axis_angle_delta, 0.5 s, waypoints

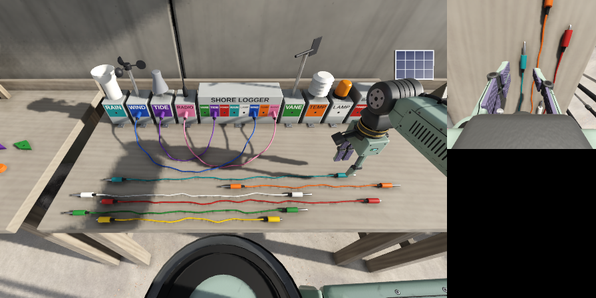R 584 -377 67, 1 -8 -100, -100 -7 0, 45. Base. Head 0 50. Camera 232 0 564, 64 0 -77, 0 -100 0

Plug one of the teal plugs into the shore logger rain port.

position: -0.3 -0.4 -1.5; rotation: -0.03 0.17 -0.99 1.7
base: 0.0 0.0 0.0
